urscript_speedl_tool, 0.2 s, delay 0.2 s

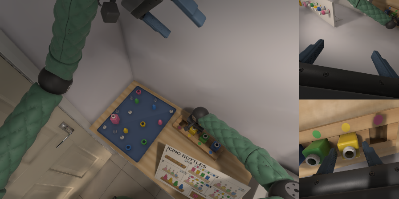R 215 1079 387, 0 100 0, -73 0 68, 58. L 48 256 323, 72 67 -18, -48 68 55, 110. Base. Camera 1169, -5 87 49, 100 6 0

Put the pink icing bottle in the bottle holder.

speedl(in_tool([0.105, 0.155, -0.060, -0.02, 0.00, -0.22]), a=5) # right
rq_move(110) # right
speedl(in_tool([0.005, -0.003, -0.003, 0.00, 0.00, 0.00]), a=5) # left
rq_move(0) # left
set_base([0.000, 0.000, 0.01])
